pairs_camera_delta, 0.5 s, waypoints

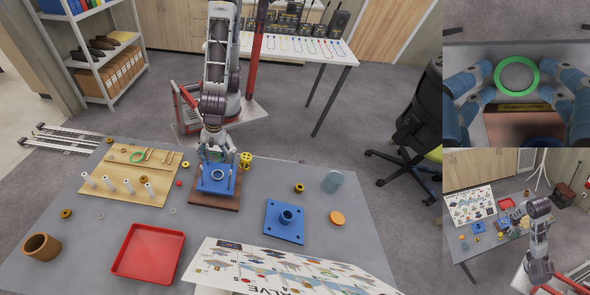R -31 32 795, -4 67 74, 99 14 -8, 54, tips 18 -35 147, 18 35 146, -18 36 147, -18 -35 146. Base. Camera 1422, 4 -68 -73

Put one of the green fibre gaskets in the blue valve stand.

position x=+0 y=+0 z=+0 rotation rx=+0.1 ry=-0.1 rz=+0.1 grip=-12 thumb thumb_x=+0 thumb_y=+7 thumb_z=+0 index index_x=+0 index_y=-5 index_z=+0 middle middle_x=+0 middle_y=-6 middle_z=+0 ring ring_x=+0 ring_y=+5 ring_z=+0 | base forward=+0 left=+0 turn_left=+0.0
